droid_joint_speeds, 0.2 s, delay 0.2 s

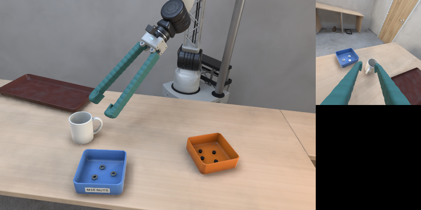R joints -34 13 118 107 -27 84, 875 340 142, 73 -3 -68, 12 -98 17, 68. Torso joints 175. Camera 1195 986 602, -56 -63 -54, -77 63 7

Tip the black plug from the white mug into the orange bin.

[0.08, 0.02, -0.09, 0.48, -0.04, -0.08, 0.47, 0.000]
